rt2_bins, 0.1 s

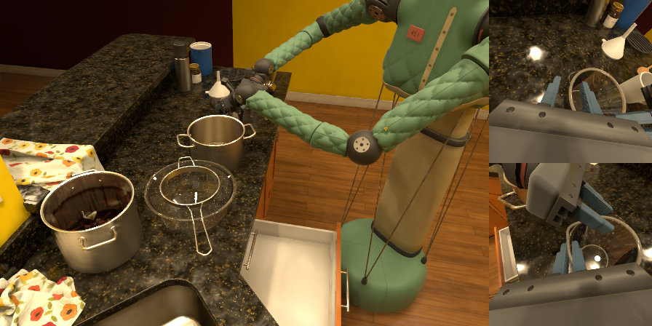R 555 -527 1022, 75 29 -59, 43 -90 10, 8. L 632 -572 1030, 8 -80 -59, -99 -13 5, 38. Camera 1318 665 1799, -43 -66 -61, -84 54 0

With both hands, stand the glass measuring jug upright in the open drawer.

0 128 128 128 128 128 128 255 128 127 127 128 128 128 167
